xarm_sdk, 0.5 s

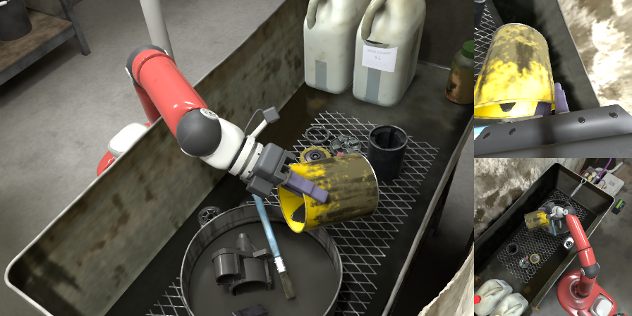R 633 -214 237, 84 23 -50, 54 -21 82, 8. Camera 861 -663 852, -46 53 -71, 82 55 -12
arm.set_servo_cartesian([632.8, -214.2, 236.9, 121.3, -17.5, 95.1])
arm.set_gripper_position(62)

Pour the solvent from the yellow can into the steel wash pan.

arm.set_servo_cartesian([625.9, -224.4, 246.2, 115.8, -23.4, 96.3])
arm.set_gripper_position(0)
